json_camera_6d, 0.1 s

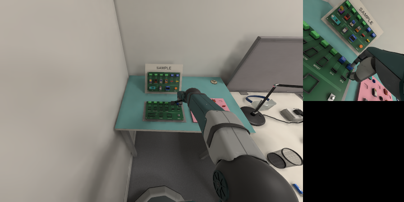R 188 17 720, 4 63 78, 3 -78 62, 11, tips 15 28 124, 15 65 125, 7 43 74. Base. Head 83 49. Camera 606, 0 -65 -76
{"arm": {"position": [0.188, 0.017, 0.720], "rotation": [-0.998, 0.002, 0.056, 0.033, -0.780, 0.625], "gripper": 0.011, "thumb": [0.015, 0.028, 0.124], "index": [0.015, 0.065, 0.125], "middle": [0.007, 0.043, 0.074]}, "base": [0.000, 0.000, 0.000], "head": [1.456, 0.861]}

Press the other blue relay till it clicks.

{"arm": {"position": [0.187, 0.013, 0.716], "rotation": [-0.999, 0.006, 0.054, 0.031, -0.756, 0.654], "gripper": 0.011, "thumb": [0.015, 0.028, 0.124], "index": [0.015, 0.066, 0.125], "middle": [0.006, 0.043, 0.074]}, "base": [0.000, 0.000, 0.000], "head": [1.458, 0.862]}
